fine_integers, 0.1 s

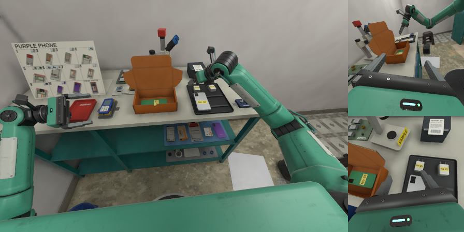R 673 -190 125, 66 22 -72, 32 -95 0, 81. L 510 309 130, 22 -97 -11, -89 -15 -43, 110. Base. Camera 133 -8 465, 67 -7 -74, -10 -99 0
67311,-18992,12504,-27680,-4618,-11241,8147,51027,30883,13020,12387,-15555,16014,11000,0,0,0

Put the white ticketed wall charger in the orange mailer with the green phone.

69086,-20818,11629,-28654,-1452,-11779,8147,51013,30908,13023,12382,-15567,16021,11000,-1,9,-4
